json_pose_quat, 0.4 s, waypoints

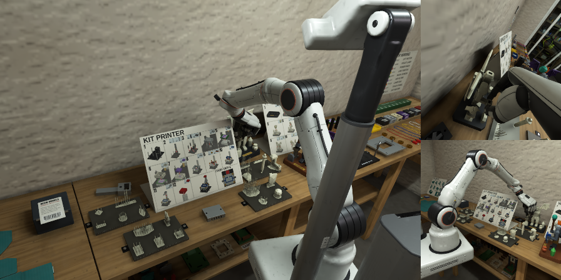R 768 32 130, 20 4 -98, 35 -94 3, 3, tips 18 49 176, 22 84 178, 10 64 90, -14 61 79, -31 59 72. Base. Camera -433 507 853, 83 -22 -51, -22 -97 6
{"arm": {"position": [0.768, 0.032, 0.130], "rotation": [0.004, -0.979, -0.179, -0.101], "gripper": 0.003, "thumb": [0.018, 0.049, 0.176], "index": [0.022, 0.084, 0.178], "middle": [0.010, 0.064, 0.090], "ring": [-0.014, 0.061, 0.079], "little": [-0.031, 0.059, 0.072]}, "base": [0.000, 0.000, 0.000]}

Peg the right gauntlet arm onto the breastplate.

{"arm": {"rotation": [0.002, -0.978, -0.184, -0.098], "gripper": 0.009, "thumb": [0.018, 0.044, 0.177], "index": [0.021, 0.089, 0.178], "middle": [0.009, 0.064, 0.090], "ring": [-0.015, 0.061, 0.079]}}
